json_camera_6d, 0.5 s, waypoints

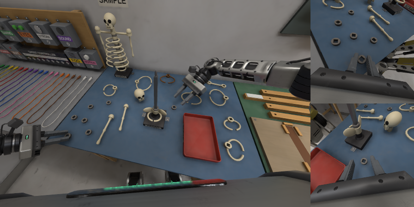R 124 -22 530, -66 70 28, -50 -69 53, 47. L -402 143 460, 63 5 77, 56 66 -50, 25. Base. Head -4 53. Camera 472, 0 -60 -80
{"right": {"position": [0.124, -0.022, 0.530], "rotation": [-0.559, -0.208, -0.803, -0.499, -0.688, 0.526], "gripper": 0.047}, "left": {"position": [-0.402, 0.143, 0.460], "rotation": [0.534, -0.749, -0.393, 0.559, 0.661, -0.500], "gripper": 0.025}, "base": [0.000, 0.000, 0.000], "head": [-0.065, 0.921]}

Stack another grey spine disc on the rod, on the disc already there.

{"right": {"position": [0.124, -0.022, 0.530], "rotation": [-0.559, -0.209, -0.803, -0.500, -0.688, 0.527], "gripper": 0.047}, "left": {"position": [-0.381, 0.112, 0.428], "rotation": [0.542, -0.741, -0.397, 0.545, 0.669, -0.505], "gripper": 0.000}, "base": [0.000, 0.000, 0.000], "head": [-0.065, 0.920]}
